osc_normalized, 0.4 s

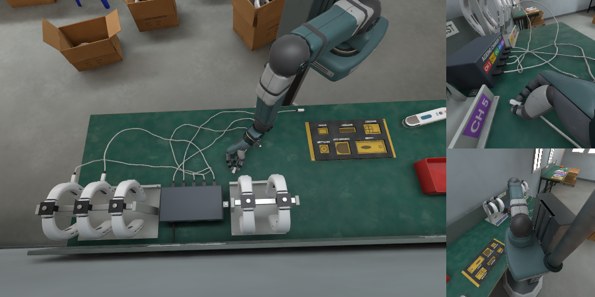R 48 -535 14, 53 -55 -65, -82 -53 -22, 3, tips 15 34 124, 15 61 126, 6 44 74. Base. Camera 208 -730 989, -25 22 -94, 72 70 -3

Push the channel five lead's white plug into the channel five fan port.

[-0.020, -0.003, 0.003, -0.051, 0.131, 0.095, 0.78, -0.002, -0.027, 0.000, -0.004, 0.035, -0.005, 0.000, 0.000, 0.000, 0.000, 0.000, 0.000]
